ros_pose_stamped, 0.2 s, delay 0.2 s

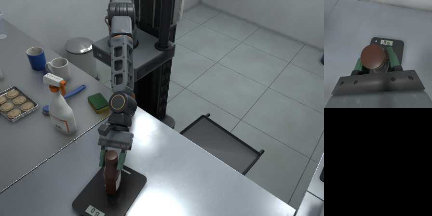R 613 502 159, 70 41 -59, 50 -87 -1, 44. Camera 909 873 867, -59 -41 -70, -63 77 8
pose: {position: {x: 0.6130, y: 0.5023, z: 0.1587}, orientation: {x: -0.861, y: -0.229, z: -0.437, w: 0.121}}
gripper: {position: 0.0443}

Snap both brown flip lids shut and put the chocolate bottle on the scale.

pose: {position: {x: 0.6126, y: 0.5022, z: 0.1467}, orientation: {x: -0.861, y: -0.228, z: -0.438, w: 0.121}}
gripper: {position: 0.0343}
